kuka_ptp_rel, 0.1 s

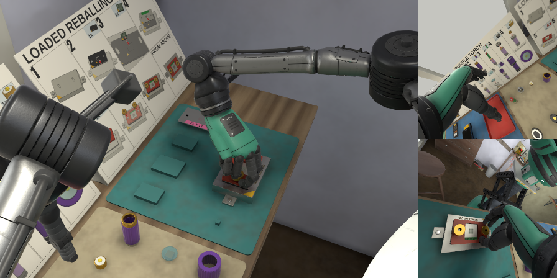R joints 102 60 -105 78 117 -107 -140, 440 -368 872, 0 1 -100, -93 37 0, 32, tips 15 23 124, 24 70 126, 6 70 125, -10 40 66, -22 39 60. L joints 108 28 -73 102 67 -98 68, 521 26 1102, 0 0 -100, -100 0 0, 96, tips 15 12 123, 21 -106 124, 4 -106 125, -13 -107 122, -28 -104 102. Torso joints 216. Base. Camera 219 187 1508, 34 -65 -68, -87 -48 3

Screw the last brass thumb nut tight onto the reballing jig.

R: PTP_REL {A1 -0.01, A2 -0.06, A3 -0.01, A4 0.00, A5 -0.09, A6 0.04, A7 0.25}
R: GRIP(27.6)
R: SET_thumb({thumb_x -0.1, thumb_y 3.0, thumb_z 0.0})
R: SET_index({index_x -0.5, index_y -3.0, index_z 0.0})
R: SET_middle({middle_x 0.0, middle_y -2.9, middle_z 0.0})
